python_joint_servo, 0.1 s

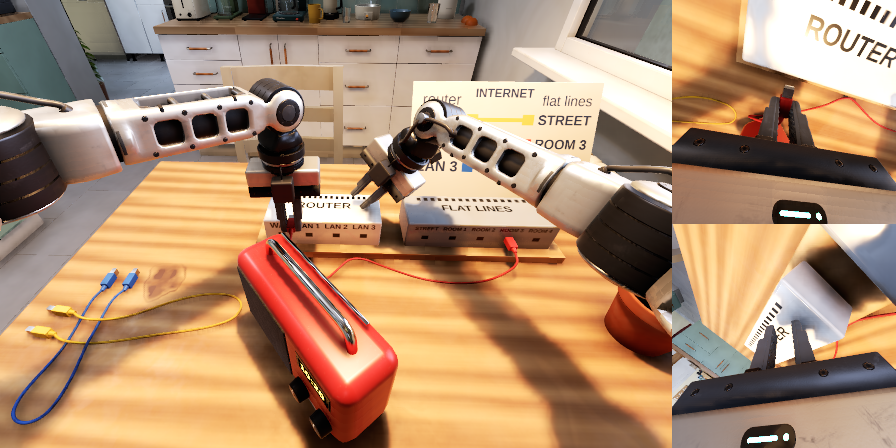R joints 78 8 -76 42 -85 63 -115, 635 1 859, 20 52 -83, -56 -63 -53, 21. L joints 89 23 -94 70 91 -86 54, 539 125 861, -1 -1 -100, 12 -99 1, 14. Torso joints 342. Base. Camera 122 7 1224, 76 7 -65, 9 -100 0
right.servo_j([1.365, 0.146, -1.326, 0.738, -1.479, 1.098, -2.000])
right.gripper.move(0.021)
left.servo_j([1.555, 0.409, -1.638, 1.224, 1.595, -1.497, 0.939])
left.gripper.move(0.014)
torso.move(0.342)
base.move(0.000, 0.000, 0.000)

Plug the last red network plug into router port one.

right.servo_j([1.355, 0.133, -1.329, 0.710, -1.480, 1.096, -2.018])
right.gripper.move(0.022)
left.servo_j([1.516, 0.351, -1.647, 1.197, 1.560, -1.462, 0.914])
left.gripper.move(0.000)
torso.move(0.341)
